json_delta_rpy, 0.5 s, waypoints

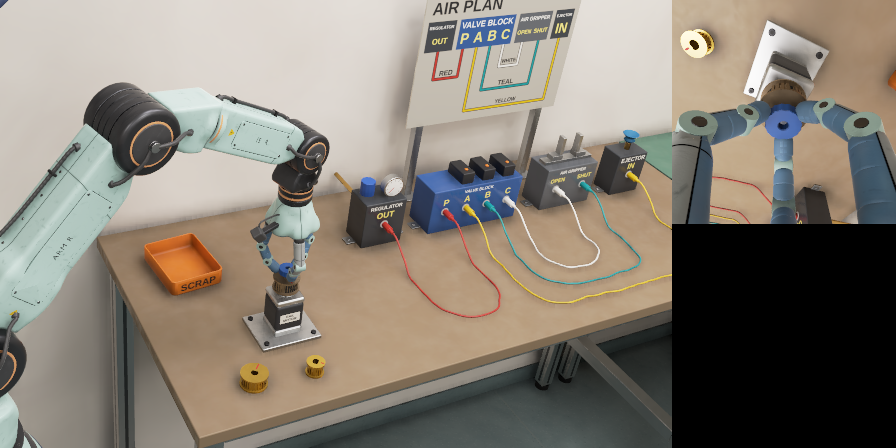R 539 139 1016, 0 1 -100, 13 99 1, 26, tips 0 -22 146, 18 10 146, -18 10 146. Base. Camera -137 -1049 2031, 45 70 -55, 87 -48 11

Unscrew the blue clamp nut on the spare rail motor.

{"arm": {"position": {"x": 0.6, "y": -0.2, "z": 1.2}, "rotation": {"roll": -0.7, "pitch": -0.3, "yaw": 60.6}, "grip": 0.07, "thumb": {"thumb_x": 0.0, "thumb_y": 11.0, "thumb_z": -5.0}, "index": {"index_x": -14.8, "index_y": -10.0, "index_z": -9.0}, "middle": {"middle_x": 15.4, "middle_y": -7.9, "middle_z": -8.0}}}
